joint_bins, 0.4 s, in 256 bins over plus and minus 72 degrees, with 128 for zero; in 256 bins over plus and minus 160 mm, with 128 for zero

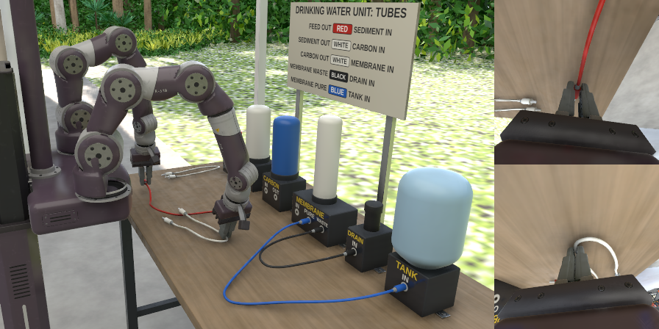R joints 14 23 52 86 44 35 -147, 389 -179 18, -3 42 -91, -100 -6 0, 6. L joints 6 -2 60 115 -68 14 146, 279 262 43, 1 22 -98, -100 9 1, 13. Torso joints 668. Base. Camera -117 -1291 636, 43 84 -32, 89 -45 2

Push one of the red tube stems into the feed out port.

128 128 128 128 128 128 128 17 144 128 127 127 120 126 119 0 129 128 128 128
